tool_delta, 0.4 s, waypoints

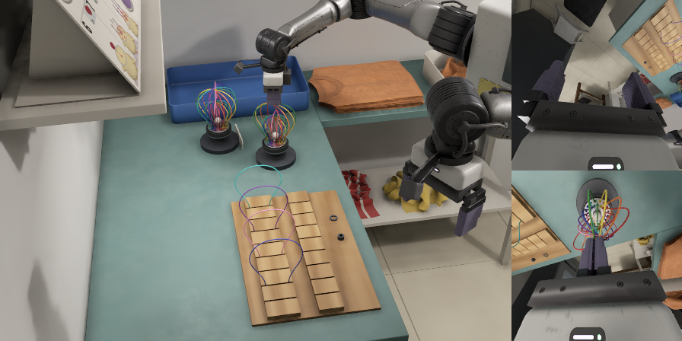R 19 948 1591, -1 100 0, 6 0 100, 1. L 259 649 756, 0 100 0, -60 0 80, 94. Base. Camera 1976, -2 60 80, 100 3 0

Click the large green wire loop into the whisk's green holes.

R499500495500500500499 L500499499
